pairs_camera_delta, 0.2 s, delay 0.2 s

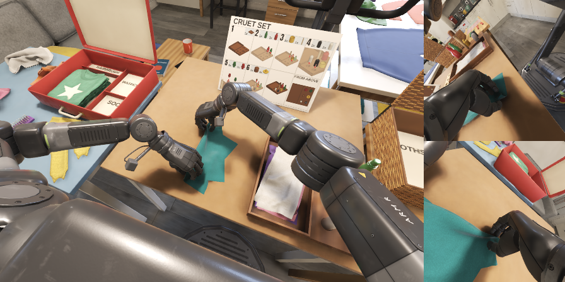R -20 -51 732, 4 56 83, -93 -29 24, 18, tips 15 30 124, 21 64 125, 4 64 125, -13 65 122, -28 66 109. L -83 113 628, 8 57 82, -93 -26 27, 22, tips 15 -28 125, 21 -66 126, 4 -66 125, -13 -66 122, -28 -69 110. Base. Head 20 54. Camera 608, -1 -55 -84

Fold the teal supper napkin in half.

R: position x=-1 y=-4 z=-7 grip=+7 thumb thumb_x=+0 thumb_y=-3 thumb_z=+0 index index_x=+0 index_y=+4 index_z=+0 middle middle_x=+0 middle_y=+3 middle_z=+0 ring ring_x=+0 ring_y=+4 ring_z=+0 little little_x=+0 little_y=+3 little_z=+0 | L: position x=-1 y=-2 z=-5 grip=+8 thumb thumb_x=+0 thumb_y=+5 thumb_z=+0 index index_x=+0 index_y=-3 index_z=+0 middle middle_x=+0 middle_y=-3 middle_z=+0 ring ring_x=+0 ring_y=-4 ring_z=+0 little little_x=+0 little_y=-4 little_z=+0 | base forward=+0 left=+0 turn_left=+0.0 | head pan=-0.1 tilt=+0.0
